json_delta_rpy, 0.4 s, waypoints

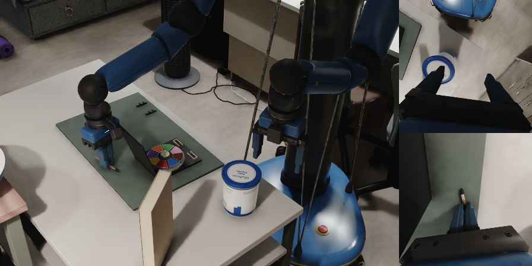R 564 -358 23, 2 8 -100, 98 -18 0, 7. L 488 95 168, 0 0 -100, 0 100 0, 94. Base. Camera 1441 424 1004, -69 -39 -61, -50 87 1

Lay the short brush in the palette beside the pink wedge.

{"right": {"position": {"x": -10.8, "y": -24.6, "z": 42.7}, "grip": 0.06}, "left": {"position": {"x": -0.1, "y": 0.1, "z": 0.1}}, "base": {"forward": 0.2, "left": 0.0, "turn_left": 0.0}}
